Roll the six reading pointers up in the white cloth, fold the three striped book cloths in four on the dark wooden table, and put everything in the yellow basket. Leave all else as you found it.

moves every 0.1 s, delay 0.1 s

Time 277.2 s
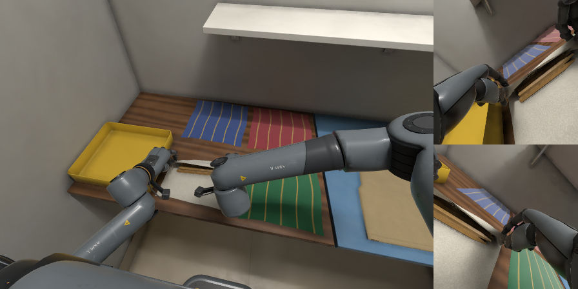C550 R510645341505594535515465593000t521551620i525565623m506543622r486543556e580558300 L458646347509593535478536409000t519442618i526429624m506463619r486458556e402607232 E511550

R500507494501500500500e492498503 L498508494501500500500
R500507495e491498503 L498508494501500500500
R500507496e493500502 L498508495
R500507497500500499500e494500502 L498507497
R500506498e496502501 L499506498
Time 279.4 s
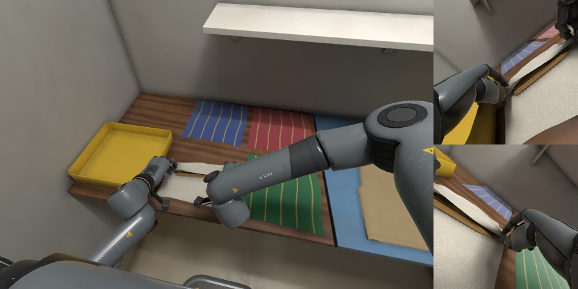C550 R509650338505594535514465592000t521551620i525565623m506543622r486543556e572556302 L457652343509593536478537410000t519442618i526429624m506463619r486458556e405608226 E511550

R500498501498500500500t496477503i500502501m500518501r500499507e496490502 L499498501497500501500t498530505i500503500m500475505r500504507
R500499500497500500500t495473504i500503501m500525503r500498508e495490502 L500498501497500500500t498531505m500471506r500502507
R499499500497500501500t495473503m500523503e496492501 L501498500497500500500t498524503r500500506
R500498500497500501500t498489501m500511501e497491501 L501498500497500501500t499510501r500499504
R500498500497500501500t500498500m500502500e497491501 L501498500497500501500
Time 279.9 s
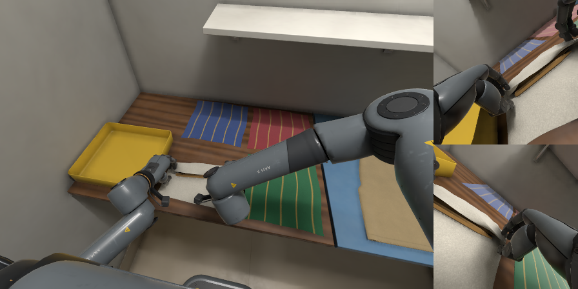C550 R510650338504595531514469594028t516524623i525568625m506570624r487540566e569552303 L457652343508595531478532408024t517474623i525432624m506433624r487460566e402607229 E511550

R500498500t501503500m500497500r500500501e499493501 L501498500497500500500
R500497500498500500500 L500497500498500500500
R500499500497500500500 L500498500498500501500
R500498500 L501498500497501501500
R501497500498500501500 L500497499
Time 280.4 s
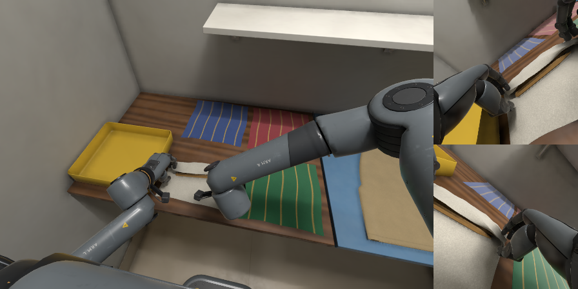C550 R510649338504596526515473595026t517525623i525568625m506568624r487540567e569548304 L457650343506596526478527406027t517475624i525432624m506432624r487460567e400606232 E511550

R501497498498500501500 L499496498498500500500
R501495496497500500500 L498495497497500501500
R501492495496500500500 L497493497496500501500
R502491496496500501500 L498491497496500501500
R502491497495500501500 L498491498495500501500
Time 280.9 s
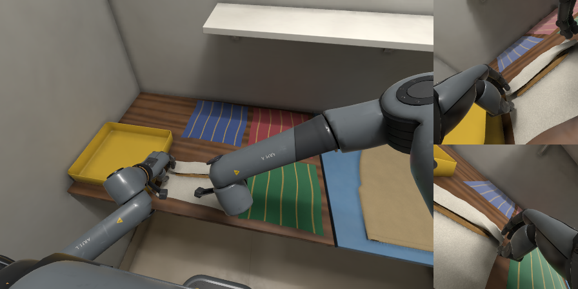C550 R510646336503598521515478597026t517525623i525568625m506568624r487540567e571545303 L456648342506598521477521405027t517475624i525432624m506432624r487460567e396603235 E511550

R502491499494500501500 L499490499495500501500
R501491500494500501500 L500490500495501501500
R501491500494499501500 L501491500494501502500
R501490501495499501500 L500491501494501502500
R501491502495500501500 L500491501494501501500
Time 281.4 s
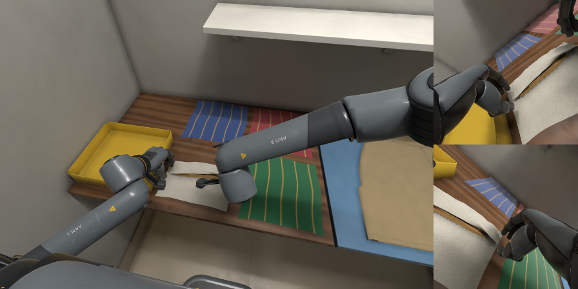C550 R511641335501599511514489598026t517525623i525568625m506568624r487540567e576540302 L455643341503599511476511404027t517475624i525432624m506432624r487460567e392600241 E511550

R501492501494500501500 L501491501494501501500
R501492501494499501500 L501493501495501502500
R500492502495499501500 L501493501496500502500
R500494502 L500494501497500501500
R501497501498500500500 L500496501498500500500
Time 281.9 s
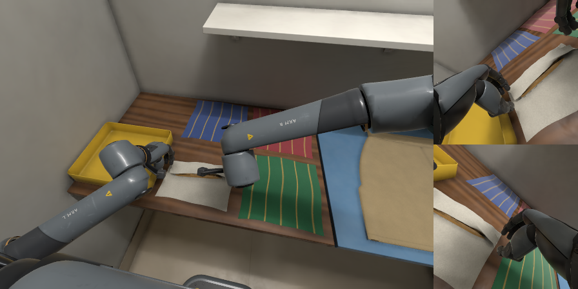C550 R511637336500600502514498599026t517525623i525568625m506568624r487540567e579536300 L455639341500600502475502403027t517475624i525432624m506432624r487460567e390598248 E511550

R500499500
L500499500499500500500
L500500500
hold
hold
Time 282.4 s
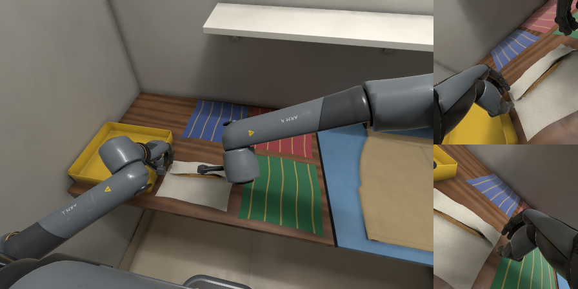C550 R511636336500600500514500599026t517525623i525568625m506568624r487540567e579535300 L455638342500600500475500403027t517475624i525432624m506432624r487460567e390597250 E511550

hold
R499498501498500501500t500494500i501506500m500506500 L501498500499500500500t500505500i501494500m500494500
R497496502497500502500t500488500i501511500m500512500 L502497501497500500500t500511500i501489500m500489500
R496494503496500502500t500483500i502516500m500517500 L503495503495499500500t500516500i501484500m500484500
R495493504494500503500t500482500i502517500m500518500 L504493505493499499500t500518500i502483500m500482500
R493492507491500505500t500484500i501515500m500515500 L506492506491498499500t500516500i501485501m500484500
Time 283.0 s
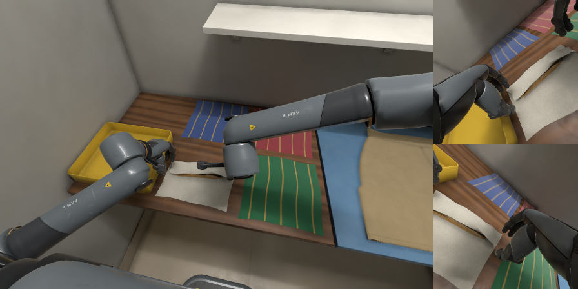C550 R510635336498600496514504599047t517515624i526579625m506579625r487540567e580534299 L456637342501600496476496403046t517484624i526422624m506422625r487460567e390597253 E511550

R492493508490500505500 L507492507489498499500i501490500
R491494509490500505500 L507494507488498499500
R491494510489500506500 L507495508488498498500
R492496510489500507500 L507496508488497498500
R492498510489500507500 L507497508488497499500
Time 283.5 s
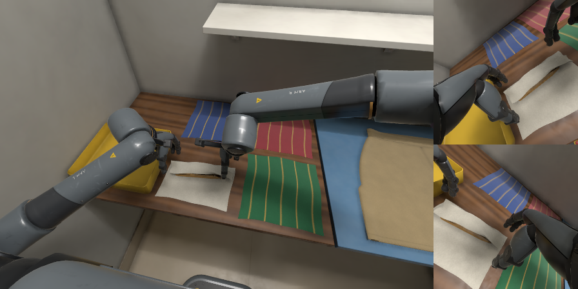C550 R505631340489597478513523596077t517499623i528593625m506594625r487540567e582536299 L459633345504597476480477405078t517500624i528406624m506406625r487460567e393598267 E511550

R493500510489501506500 L507500508488498499500
R493501511489501505500 L508501509488498499500
R493504512489500504500 L508504510488497499500
R492507513489500504500 L509506511488497499500
R493510513489501504500 L509509511488498500500
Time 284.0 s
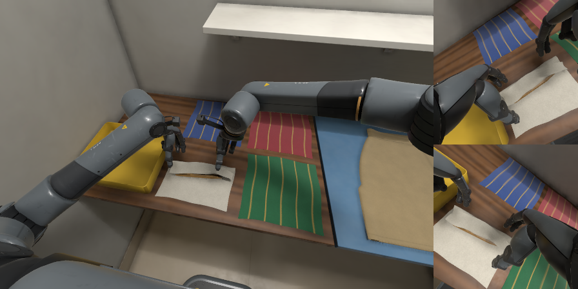C550 R500631345480589458510544589077t517499623i528593625m506594624r487540567e580545300 L464633349508589455484456411078t517500624i528406624m506406625r487460567e400599280 E511550

R495513513490501504500 L508512510489498500500
R497515509491501504500 L505514507490497500500
R498516505492501503500 L503515503492498499500
R499517500 L500516499496499499500
R499517496499500501500 L499517497
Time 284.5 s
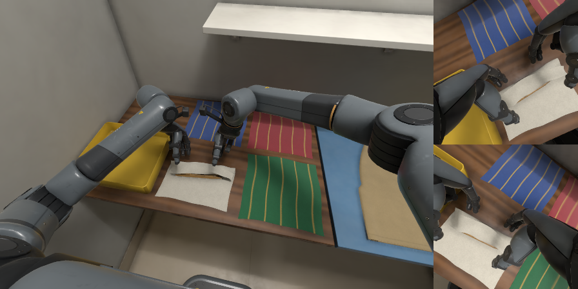C550 R497638350474578443508561579077t517499623i528593625m506594624r487540567e573557302 L467639353511578438487439422078t517500624i528406624m506406625r487460567e408599288 E511550

R499515495 L499514496
R500510497 L500510497
R500505499 L500505498
R500502499
hold
